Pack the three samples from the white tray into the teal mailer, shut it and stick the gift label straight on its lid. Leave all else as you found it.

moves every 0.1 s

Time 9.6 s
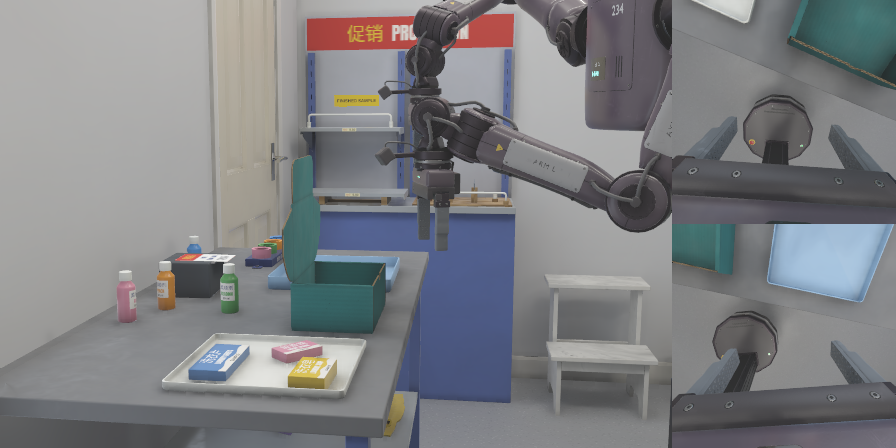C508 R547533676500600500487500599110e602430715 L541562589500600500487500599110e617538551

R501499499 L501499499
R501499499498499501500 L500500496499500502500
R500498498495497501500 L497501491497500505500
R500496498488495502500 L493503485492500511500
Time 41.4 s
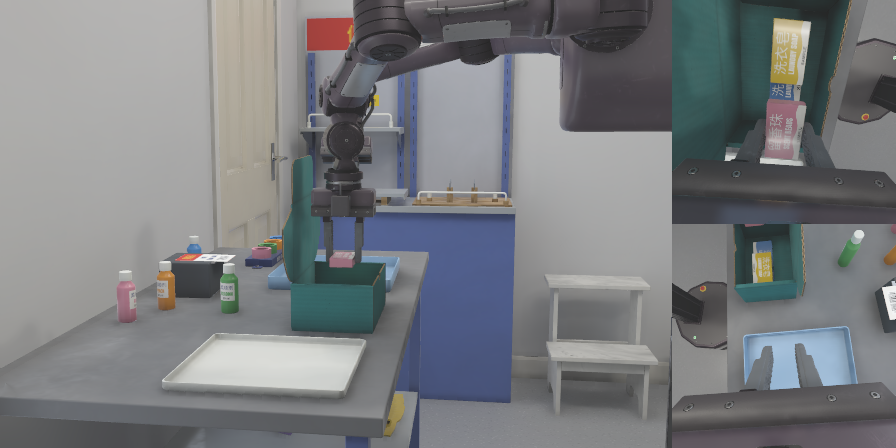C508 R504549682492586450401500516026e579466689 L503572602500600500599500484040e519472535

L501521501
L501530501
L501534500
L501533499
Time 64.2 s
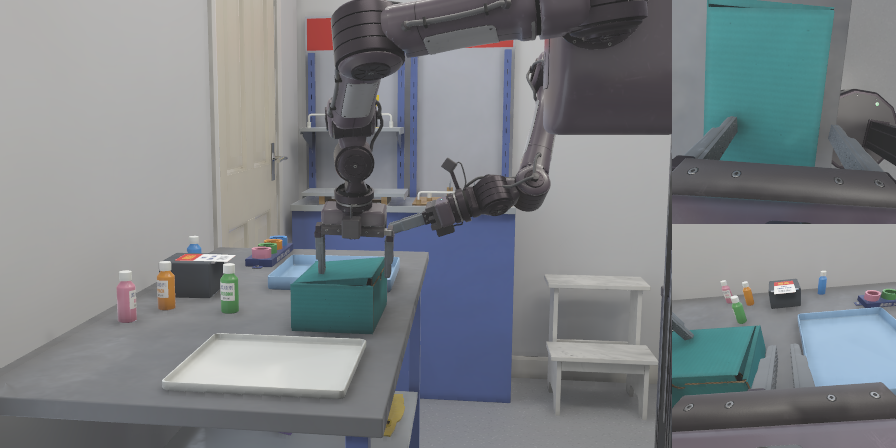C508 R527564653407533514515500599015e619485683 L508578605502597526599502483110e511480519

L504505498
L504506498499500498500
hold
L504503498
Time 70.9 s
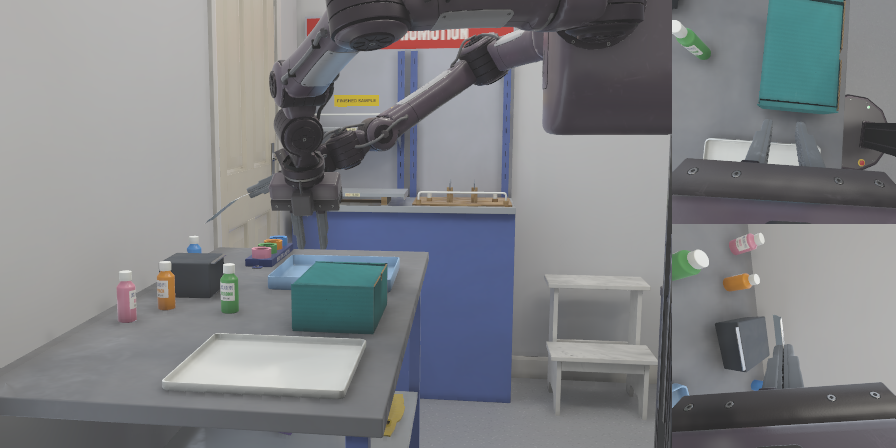C508 R455546658409540497459409505000e581477678 L490560581508591542599498483027e510473485

R538491470500500500500
R538497468500501500500
R538502467
R538505467500501500500e511501503
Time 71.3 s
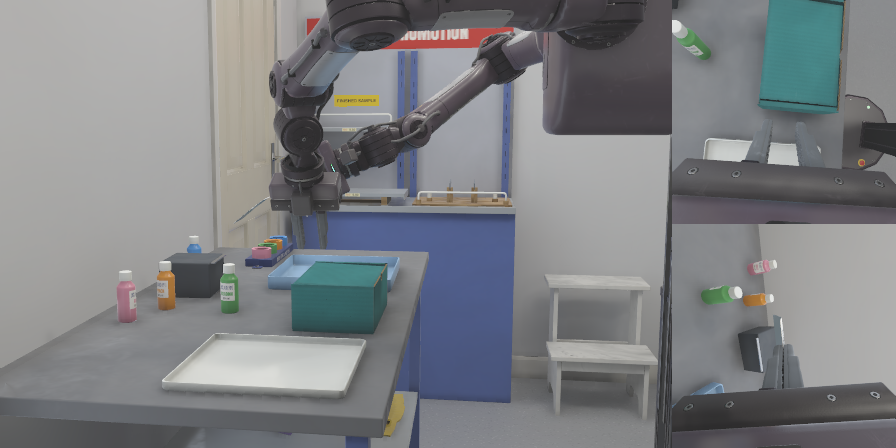C508 R474544643409541498459409506000e591476682 L490560581508591542599498483027e510473485

R538505467e505503501
R537504467500501501500
R538506467500501500500
R538506467500501500500
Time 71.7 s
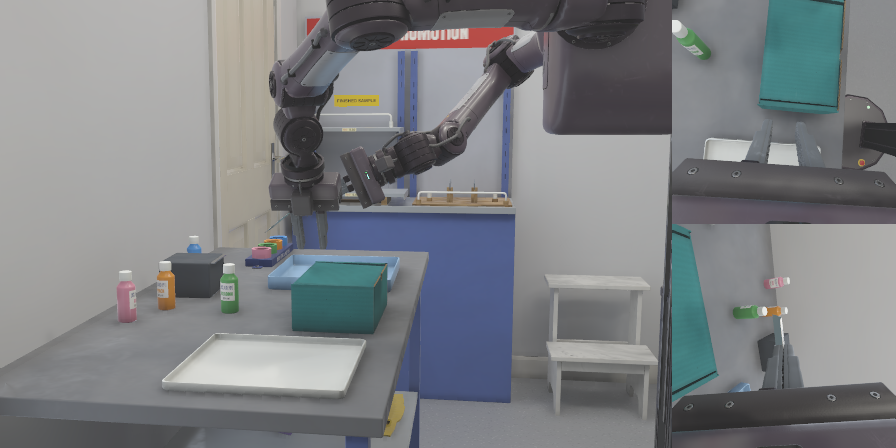C508 R490547629409541500459409506000e595478682 L490560580508591542599498483027e510472485

R538508467
R537512468500501500500e493524493
R534516471e493532490
R529517476501501501500e494533489
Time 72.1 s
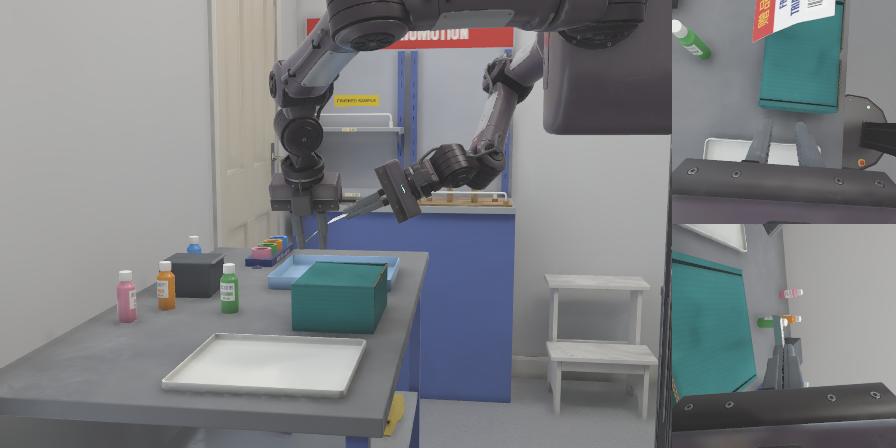C508 R505553616409541501459409507000e594488680 L490561580508591542599498483027e510473485

R523516482501501501500
R513509491
R504503497
hold
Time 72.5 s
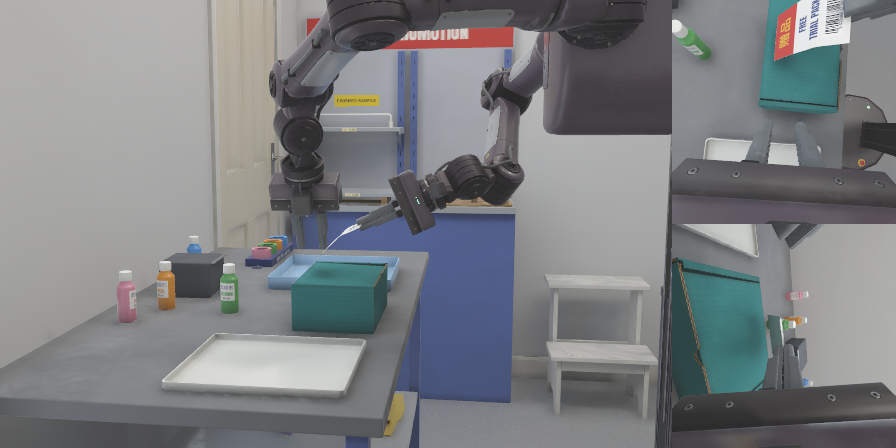C508 R510556613409540502460409507000e592495677 L490560580508591542599498483027e510473485

hold
R499506501499501500500
R497513502 L502500501
R497515501 L503502510498501500500
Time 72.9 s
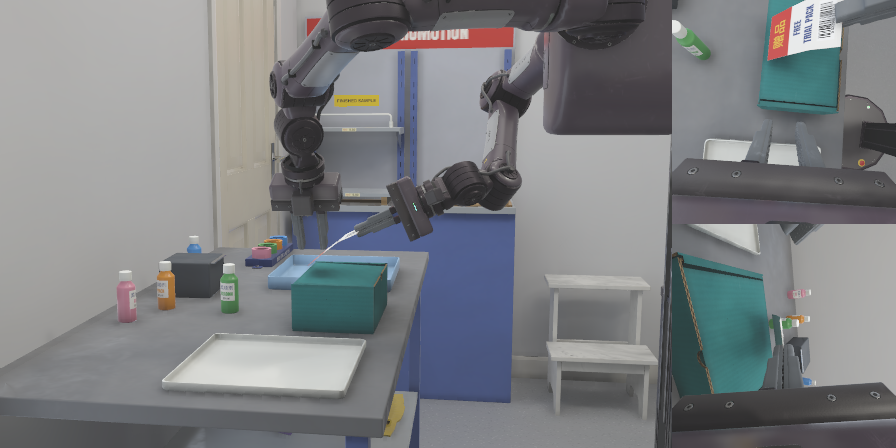C508 R508560614409540502460409508000e592496676 L490561581509591541599498483027e510473486

R500514499 L504504521497501501500
R506514499 L506506532495500502500
R511515499 L508507538494500503500
R512517498 L509507540494500503500e501501554
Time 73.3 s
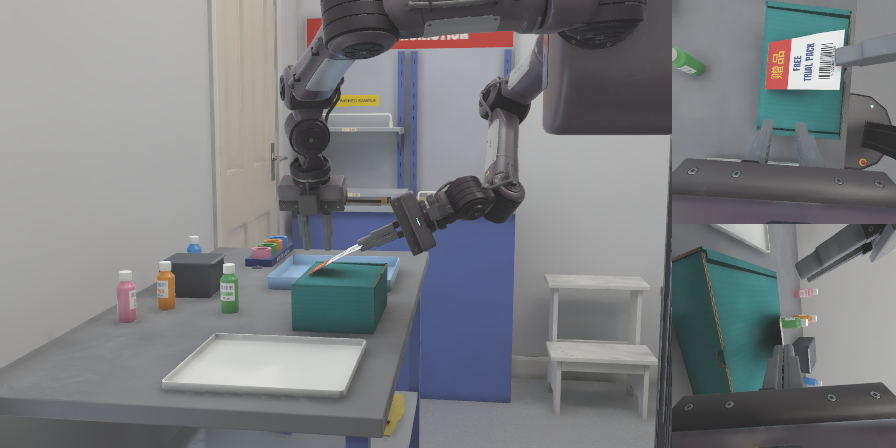C508 R510566614409541502460409508000e591500675 L492563594507593535598499483027e508474502

R510518497 L508508540494500503500e506501556
R507518497e504513494 L507509539494501503500e511503557
R504516498 L508513536495501502500e516507553
R503510499 L508519530497500502500e517512545
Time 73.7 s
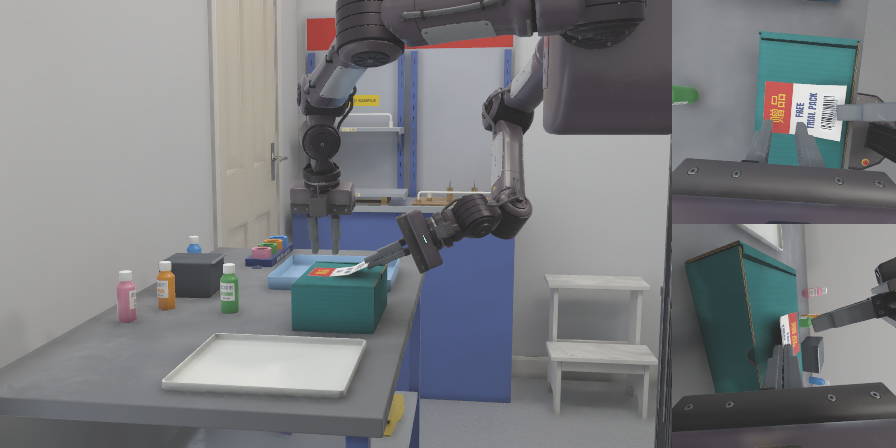C508 R513575613409540502460409508000e592505672 L495569613504597526598501482027e512475525

L507525522
L505524512
R500498497500500500514 L502519504
L501510499
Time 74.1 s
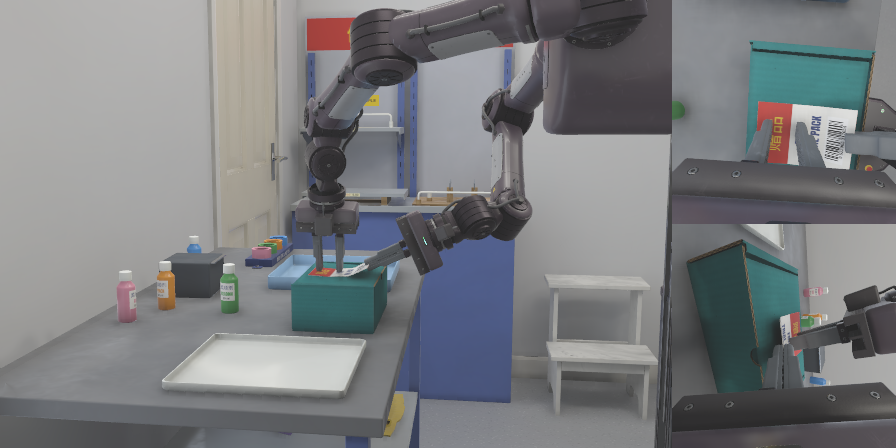C508 R513575613409541502460409508000e592506672 L497578618503597525598502482027e518481535

R500497498
hold
hold
R502499498
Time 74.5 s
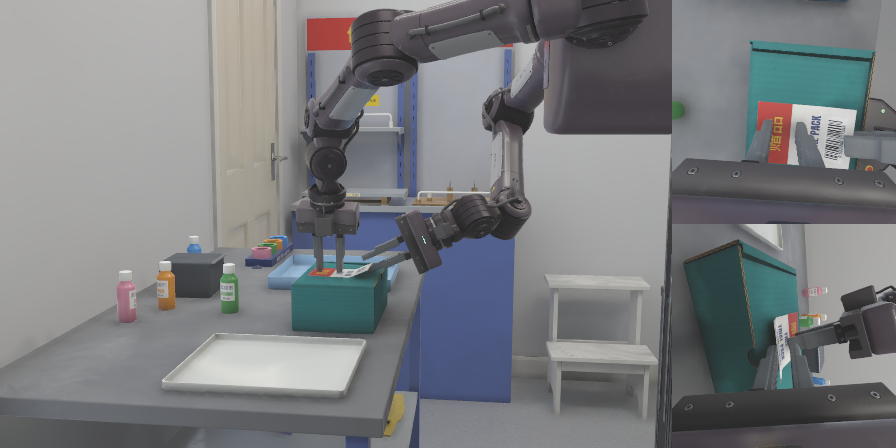C508 R513575613409540503460409508014e592505672 L497578618503597526598502482027e518481535

hold
hold
hold
hold
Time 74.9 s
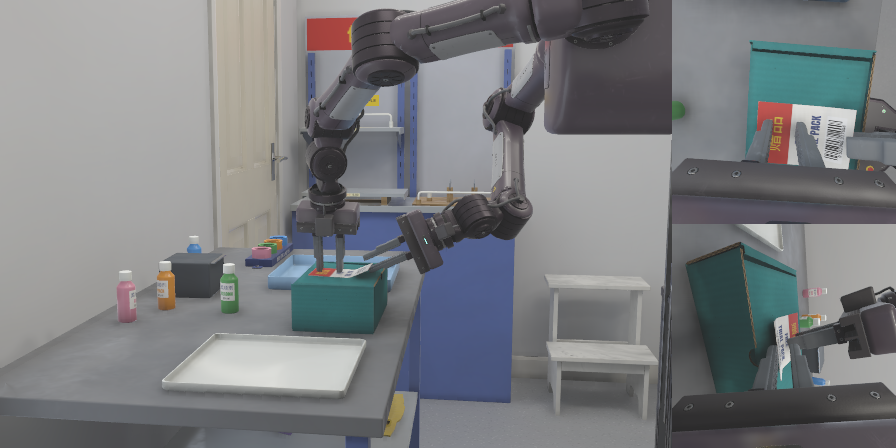C508 R513575613409540502460409508014e592505672 L497578618502597526598502482027e518482535

R514497498
R527495499e521504503
R530489509
R526482522 L502502498
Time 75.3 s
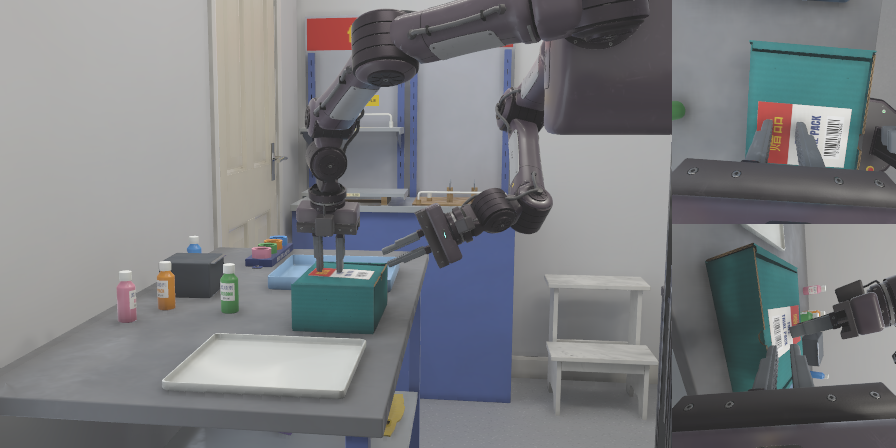C508 R524571616409541502460409508014e599505674 L497578618502597526598502482027e518482535

R520478530 L505496497
R516477533 L511490496
R514477532 L516490496
R514479530 L521495494
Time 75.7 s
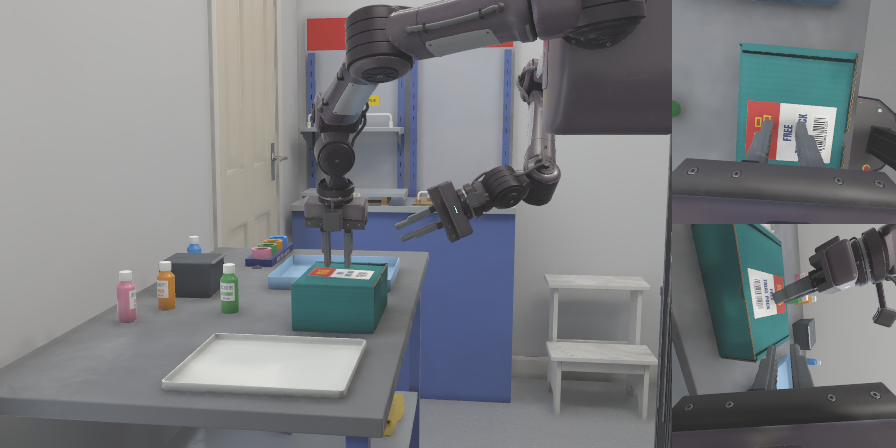C508 R530563629409541502460409508014e613489682 L500576618503597525598502482027e516480532

R511482524 L524500494
R508487517 L521503494
R504493509 L514508496
L507510497
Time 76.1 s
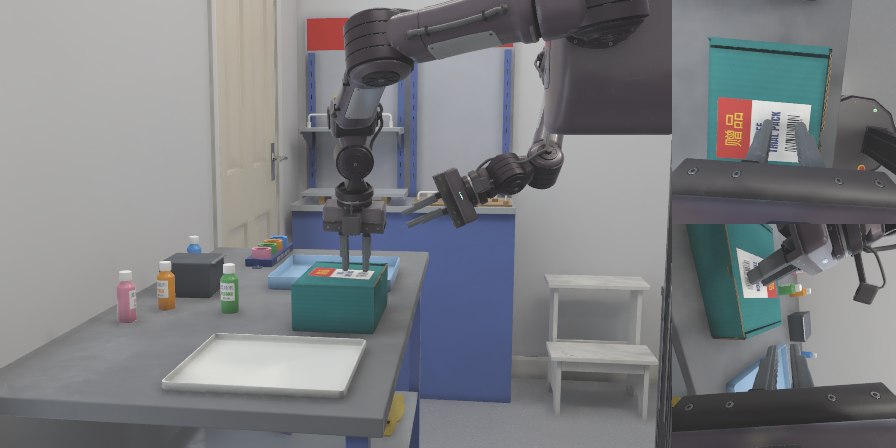C508 R533557637409541502460409508014e623478683 L509578616503597526598502482027e515482529

L503507498
hold
hold
hold
hold
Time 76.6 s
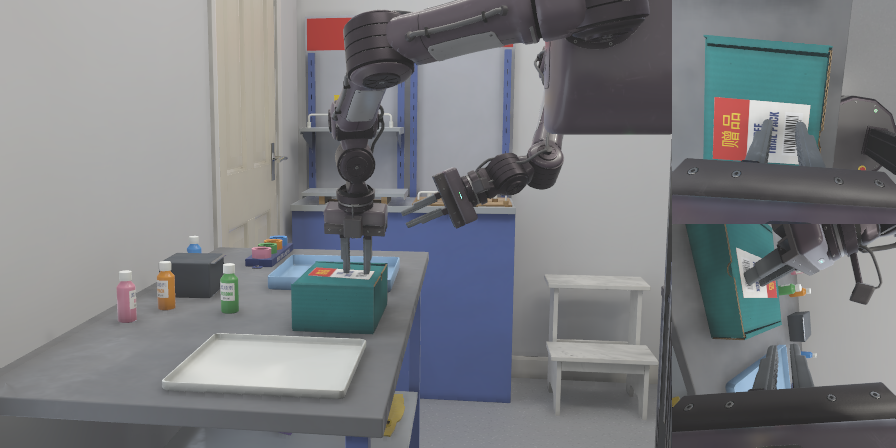C508 R533557637409540502460409508014e623479683 L509579616502597526598503482027e515483529

R500499499500500500540 L501493498e499494501
R500499499500500500540 L501482497500500499540e497488498
R501499499501500500540 L499471491500500500540e493484490
R502499499501500500540 L498468482500500500540e491482480
